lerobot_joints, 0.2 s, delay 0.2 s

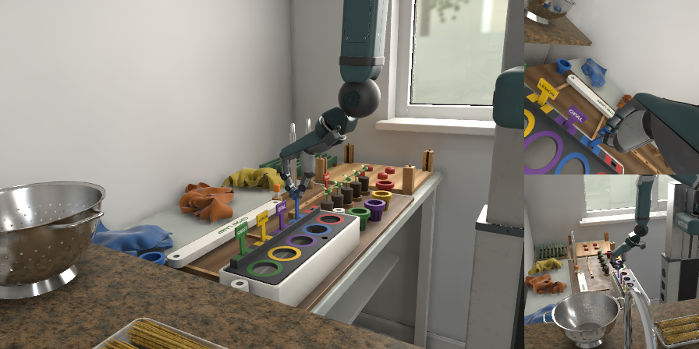R joints 92 48 129 -39 -1, 61 -465 157, -1 -8 -100, -2 -100 8, 0, tips 15 39 124, 21 53 125, 4 55 125. Torso joints 824. Base. Camera 807 -33 427, -79 -55 -26, -56 83 -4
{"j1.pos": 91.6, "j2.pos": 47.8, "j3.pos": 128.9, "j4.pos": -38.6, "j5.pos": -0.6, "grip.pos": 0, "thumb_x.pos": 14.8, "thumb_y.pos": 39.4, "thumb_z.pos": 124.1, "index_x.pos": 21.1, "index_y.pos": 52.9, "index_z.pos": 125.4, "middle_x.pos": 4.4, "middle_y.pos": 54.6, "middle_z.pos": 125.4, "t1.pos": 823.6, "forward.pos": 0.0, "left.pos": 0.0, "turn_left.pos": 0.0}

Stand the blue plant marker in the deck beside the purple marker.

{"j1.pos": 91.4, "j2.pos": 49.7, "j3.pos": 128.2, "j4.pos": -39.7, "j5.pos": -0.6, "grip.pos": 0, "thumb_x.pos": 17.1, "thumb_y.pos": 51.4, "thumb_z.pos": 120.0, "index_x.pos": 19.8, "index_y.pos": 43.4, "index_z.pos": 122.0, "middle_x.pos": 3.8, "middle_y.pos": 51.4, "middle_z.pos": 124.8, "t1.pos": 823.6, "forward.pos": 0.0, "left.pos": 0.0, "turn_left.pos": 0.0}
